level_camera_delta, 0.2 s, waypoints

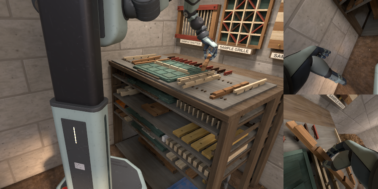R 387 202 1007, -4 100 1, 90 4 -43, 13, tips 12 24 104, 20 49 105, 6 49 105, -8 36 47. L -421 659 942, -2 100 7, 19 8 -98, 81, tips 13 10 103, 18 -89 104, 3 -89 105, -11 -90 102. Base. Camera 1150, 1 40 92, 100 -3 0

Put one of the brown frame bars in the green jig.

R486500529501482502487t502520493i498491496m499491495r500499501 L500500500 B500500500
